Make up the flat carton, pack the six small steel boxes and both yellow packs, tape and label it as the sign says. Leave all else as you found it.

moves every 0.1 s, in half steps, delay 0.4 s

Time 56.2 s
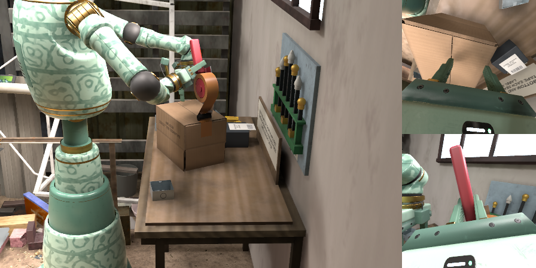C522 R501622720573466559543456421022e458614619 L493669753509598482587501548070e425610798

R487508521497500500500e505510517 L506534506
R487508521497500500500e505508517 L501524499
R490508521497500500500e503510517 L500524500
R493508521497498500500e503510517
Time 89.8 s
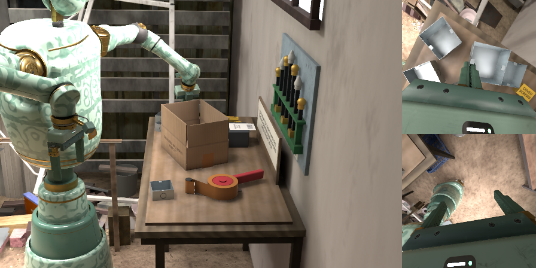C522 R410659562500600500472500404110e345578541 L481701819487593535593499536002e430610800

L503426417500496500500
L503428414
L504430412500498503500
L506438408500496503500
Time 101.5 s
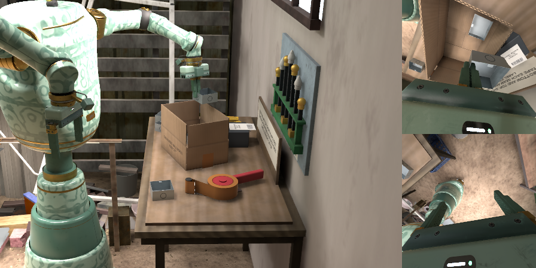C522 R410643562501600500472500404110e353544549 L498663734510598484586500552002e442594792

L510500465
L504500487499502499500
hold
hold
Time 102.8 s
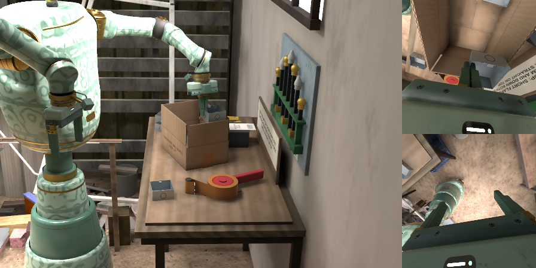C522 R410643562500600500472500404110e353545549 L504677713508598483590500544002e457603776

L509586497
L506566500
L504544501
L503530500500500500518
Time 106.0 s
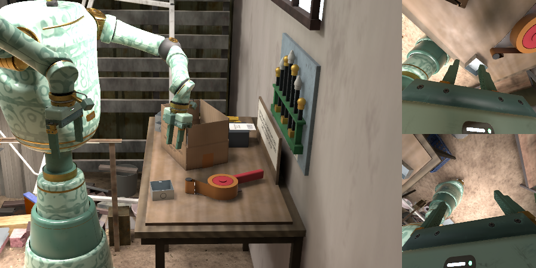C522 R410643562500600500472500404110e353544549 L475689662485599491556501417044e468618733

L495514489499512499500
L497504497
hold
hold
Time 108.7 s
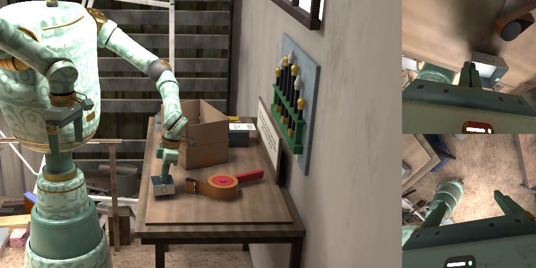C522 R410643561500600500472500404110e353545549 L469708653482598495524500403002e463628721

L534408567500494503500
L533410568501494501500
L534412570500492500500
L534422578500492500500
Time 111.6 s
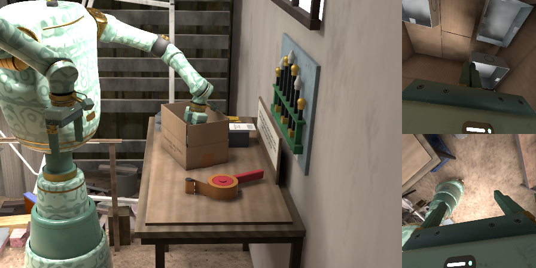C522 R410643562500600500472500404110e353544549 L491706714483598492544501410002e458619765

hold
hold
L500496500
L500476500
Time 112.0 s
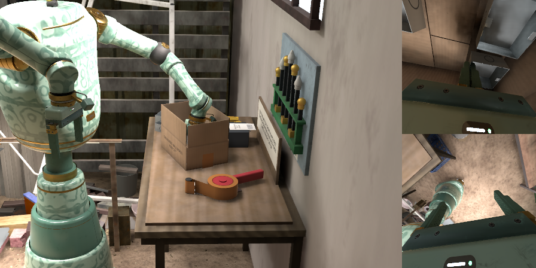C522 R410643562500600500472500404110e353544549 L491715714482598492544501410008e458623762

L501452501
L503424509
L504404513
L501392510
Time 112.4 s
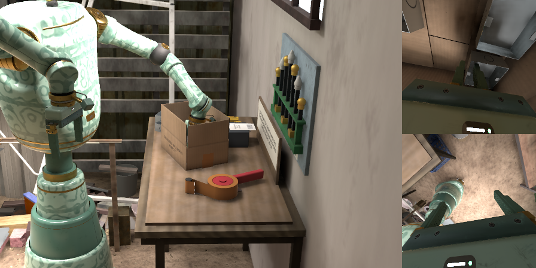C522 R410643562500600500472500404110e353544549 L491714714483598492544501410020e458623763

L500388506
L499386504
L494390511500498500500
L480412536500494500500
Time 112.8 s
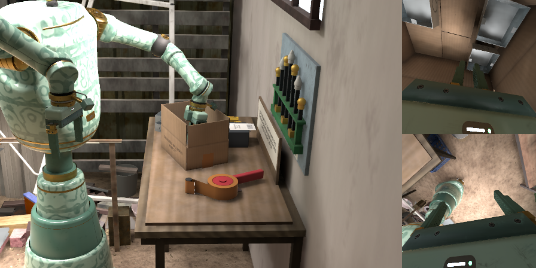C522 R410643562500600500472500404110e353544549 L492697715483598492544500410020e458616769

L465440567500490503500
L455468588500486503500
L450488598500484503500
L450498601501484501500
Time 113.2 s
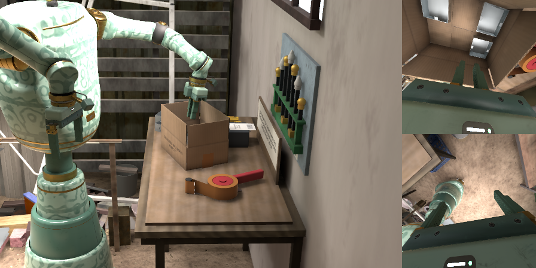C522 R410643561500600500472500404110e353544549 L490672719484598492546500411020e455602779

L450500601500482500500
L449500600500482500500
L450500598500484500500
L453510598501484501500
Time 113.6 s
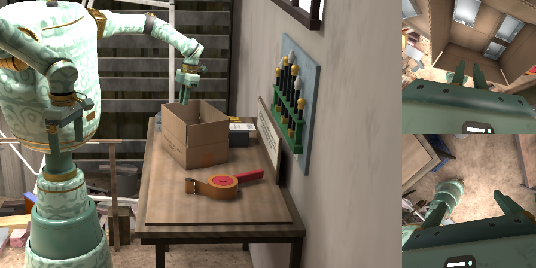C522 R410643562500600500472500404110e353544549 L481668740485598490556500417020e439596794

L457526597500482503500
Re500502500 L468552584500482500500e456490512
L476574573500482500500
L486586566500484500500
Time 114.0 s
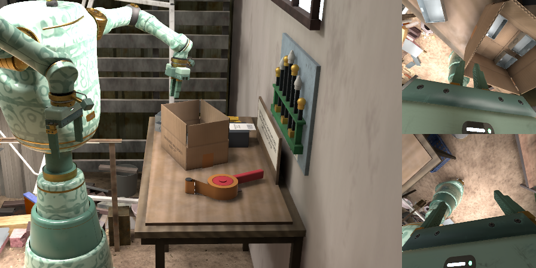C522 R410643562501600500472500404110e353544549 L471668759487598488565500424020e424591802

L495588566500484500524
L509582564500484500500
L517574561500484500500
L520556547501488499500
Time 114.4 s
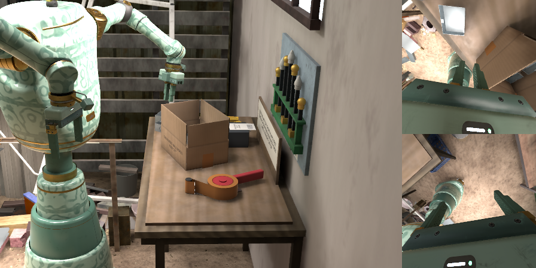C522 R410643562501600500472500404110e353545549 L465681776487598486574500433020e415587805

L518536530501492499500
L508516514
hold
hold
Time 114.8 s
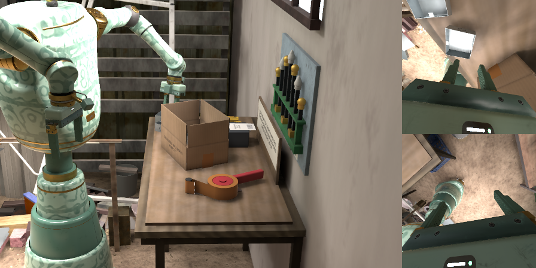C522 R410643562500600500472500404110e353545549 L467699791489598484582500443044e423593803

hold
hold
hold
L501500499
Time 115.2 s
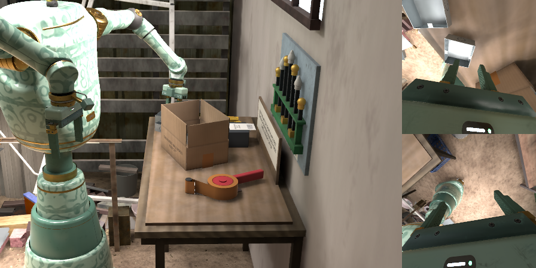C522 R410643562501600500472500404110e353545549 L468701793489598484583500444044e424595802

hold
L501500499
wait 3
L501520499
L501542499
L503554500
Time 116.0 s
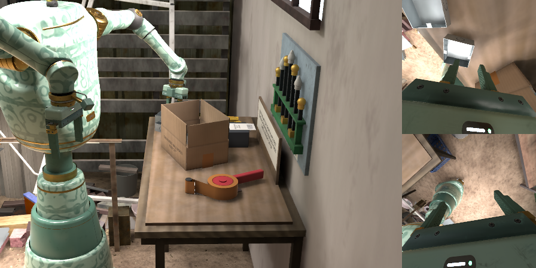C522 R410643562500600500472500404110e353545549 L469701793489598484583500444044e425595802

L503556500
L500550500
L500538500
L500520500
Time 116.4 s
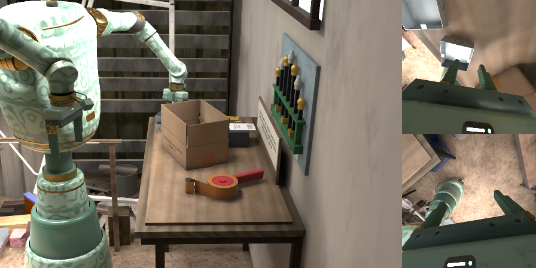C522 R410643562500600500472500404110e353545549 L469709792489598484583500444044e429599799

hold
hold
L500498500500500500460
L500500500500500500460
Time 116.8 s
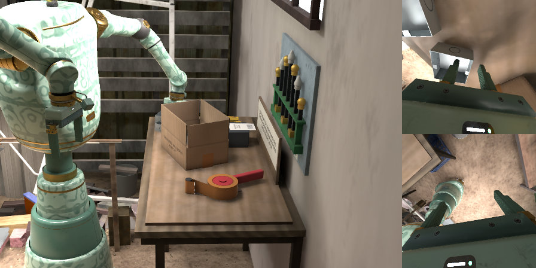C522 R410643562500600500472500404110e353545549 L469717792489598484583500444044e433604797

L500500500500500500465
hold
hold
hold
L499496499
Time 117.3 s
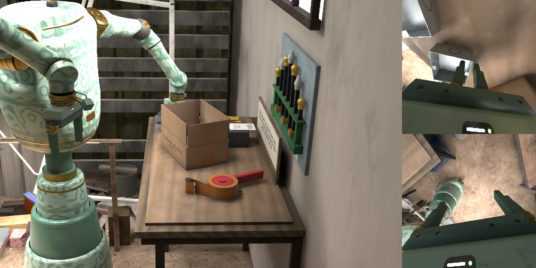C522 R410643562500600500472500404110e353545549 L469718792489598484583500444004e433605796

L499478499
L500456497
L502430484500506500500
L506412472500510500500
L509404458500514500500
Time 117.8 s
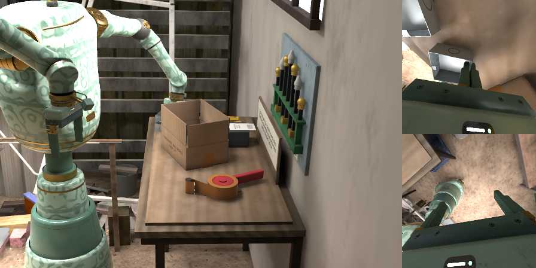C522 R410643562500600500472500404110e353545549 L469716792489598484583500444002e432604797

L512408446500518503500
L512408441500520503500
L512410441500520500500
L512410441500520500500
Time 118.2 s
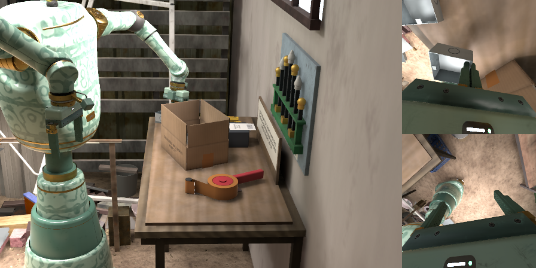C522 R410643562500600500472500404110e353545549 L471699786489598485579500439002e425594802

L514410439499520501500
L514416434499520501500
L517428425499522501500
L520450411499524501500
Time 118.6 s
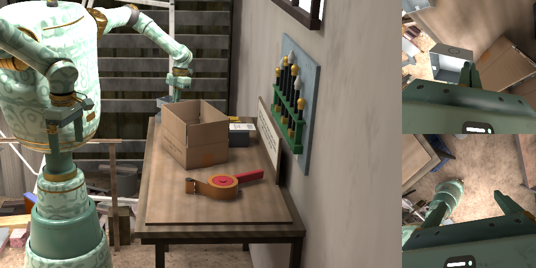C522 R410643562500600500472500404110e353545549 L473679774487598488569500428002e421590803

L521472401499522501500e567516471
L523492403499520501500e573514463
L521504410500518500500e570510460
L515508430500514500500e551514467
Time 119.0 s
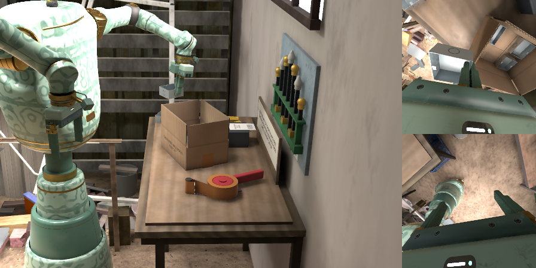C522 R410643562500600500472500404110e353545549 L476665760485598489559500419002e424590803

L511506453500508500500e534512475
L503504477e516506488
Le506496497
hold
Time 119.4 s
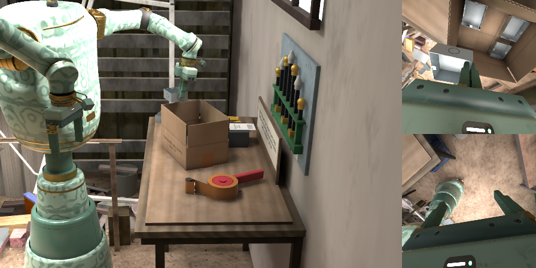C522 R410643562500600500472500404110e353545549 L481664740483598492546500411002e438593795

hold
hold
hold
hold
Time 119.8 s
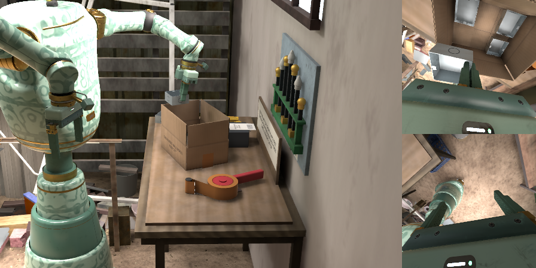C522 R410643562500600500472500404110e353545549 L482665736483598492544500410002e443594792

hold
L499500501
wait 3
L503520500500502500500
L506548500
L506576500
L503596500
L500608500499500499500
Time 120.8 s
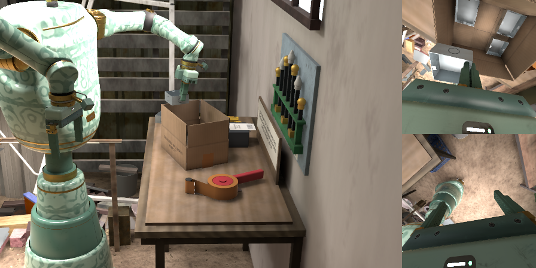C522 R410643562500600500472500404110e353545549 L482665736483598492544500410002e443595791

L499610499
L494610503
L490604504
L490586504
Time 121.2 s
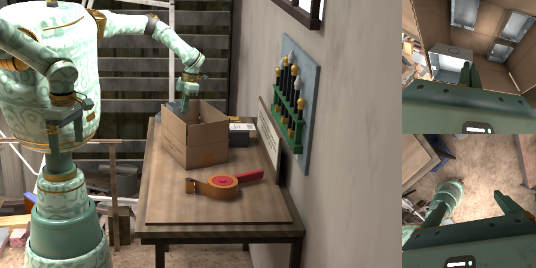C522 R410643562500600500472500404110e353545549 L483683736482598492543501410002e447602787

L493566501
L497546500
L497530500500500500518
L497514500
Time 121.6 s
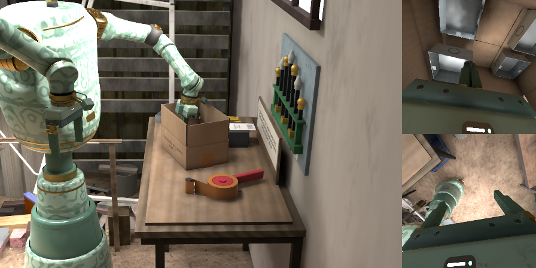C522 R410643562500600500472500404110e353545549 L482704736482598491543500410002e448610783

hold
hold
L499496501
L500478500
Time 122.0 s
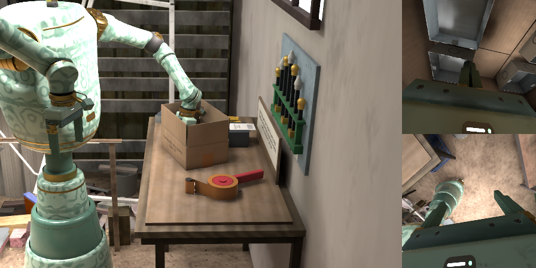C522 R410643562500600500472500404110e353545549 L480716736482598491543500410020e449616780

L503454500
L507424499
L509404497
L509392497e493448524
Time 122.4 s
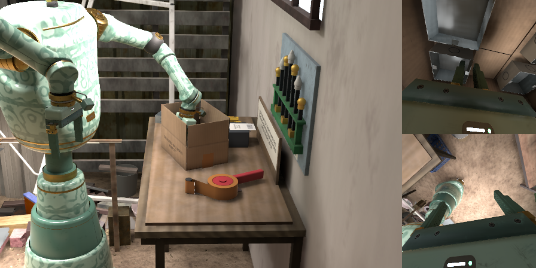C522 R410643562500600500472500404110e353545549 L480715737482598492543500410020e449616780

L504390499e490448524
L501388501e487450524
L497392508501498501500e480458525
L491410537503492500500
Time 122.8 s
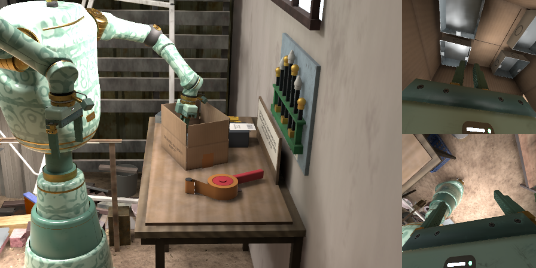C522 R410643562500600500472500404110e353545549 L482695736483598491543500410020e447606786

L483432566504486499500
L476462590504480499500
L473484604506476497500
L471500608506474497500
